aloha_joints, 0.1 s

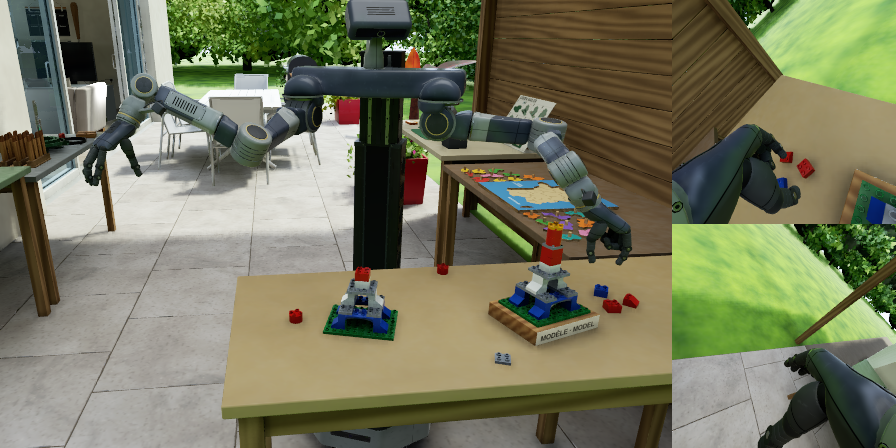R joints 11 84 57 65 -43 -89 -40, 562 -539 298, 0 -1 -100, 91 -41 0, 96, tips 15 -12 123, 21 106 124, 4 106 125, -13 107 122, -28 104 102. L joints 89 84 -94 80 48 -85 92, 371 648 140, 0 0 -100, 11 -99 0, 27, tips 15 -17 125, 15 -76 126, 6 -43 74, -10 -40 66, -21 -39 60. Torso joints 522. Base. Camera 1654 354 632, -91 -26 -33, -28 96 0
[1.545, 1.470, -1.645, 1.391, 0.836, -1.478, 1.601, 0.29, 0.015, -0.017, 0.125, 0.015, -0.076, 0.126, 0.006, -0.043, 0.074, -0.010, -0.040, 0.066, -0.021, -0.039, 0.060, 0.199, 1.472, 0.987, 1.137, -0.756, -1.556, -0.692, 1.00, 0.015, -0.012, 0.123, 0.021, 0.106, 0.124, 0.004, 0.106, 0.125, -0.013, 0.107, 0.122, -0.028, 0.104, 0.102, 0.522, 0.000, 0.000, 0.000]

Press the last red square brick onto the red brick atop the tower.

[1.526, 1.397, -1.692, 1.267, 0.786, -1.410, 1.636, 0.29, 0.014, -0.017, 0.125, 0.015, -0.076, 0.126, 0.006, -0.043, 0.074, -0.010, -0.040, 0.066, -0.021, -0.039, 0.060, 0.199, 1.473, 0.986, 1.136, -0.756, -1.556, -0.691, 1.00, 0.015, -0.012, 0.123, 0.021, 0.106, 0.124, 0.004, 0.106, 0.125, -0.013, 0.107, 0.122, -0.028, 0.104, 0.102, 0.521, 0.000, 0.000, 0.000]
